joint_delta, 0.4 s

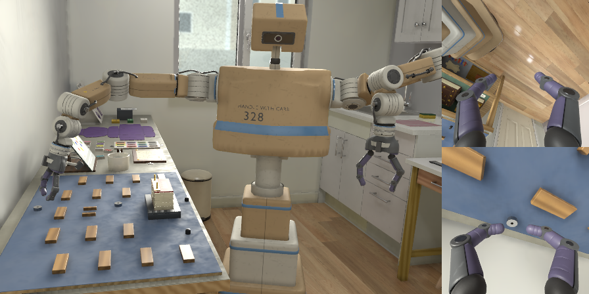R joints 101 71 -121 61 -58 1 39, 390 -696 46, 21 -25 -95, 73 68 -2, 35, tips 0 -26 130, 0 26 131. L joints 127 46 -121 120 -74 18 40, 344 316 151, 0 0 -100, 51 86 0, 68, tips 0 43 146, 0 -42 147. Torso joints 490. Base. Camera 1571 -21 518, -97 -10 -22, -11 99 3

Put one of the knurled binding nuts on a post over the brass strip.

R474487505451529519510500t500500500i500500500 L500500500500500500500501t500500500i500499500 B500500500
